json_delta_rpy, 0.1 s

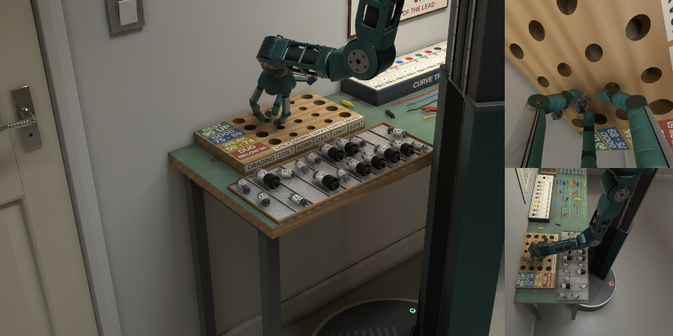R 307 -321 56, 15 -20 -97, 48 87 -11, 32, tips 0 -25 152, 20 11 152, -22 12 152. Base. Camera 450 1356 859, -4 -87 -49, -100 8 -4

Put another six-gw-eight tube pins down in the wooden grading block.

{"arm": {"position": {"x": 0.0, "y": 0.0, "z": 2.0}, "grip": 0.23}}
